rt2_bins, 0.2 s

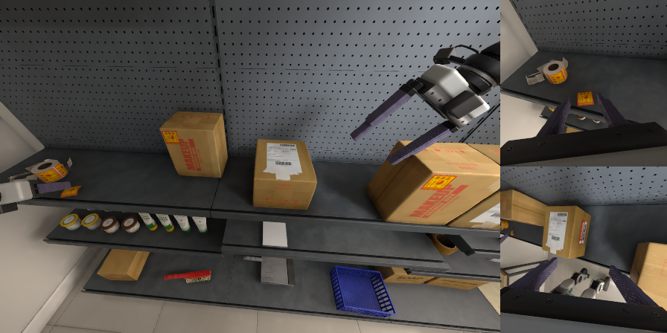R 515 -275 1137, 3 49 -87, 2 -87 -49, 128. L 459 673 965, 71 30 -64, 39 -92 0, 66. Base. Head 5 41. Camera 154 7 1370, 75 6 -66, 8 -100 0

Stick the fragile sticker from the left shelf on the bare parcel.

0 128 128 128 128 128 128 1 128 128 128 128 128 128 124 128 128 128 128 128
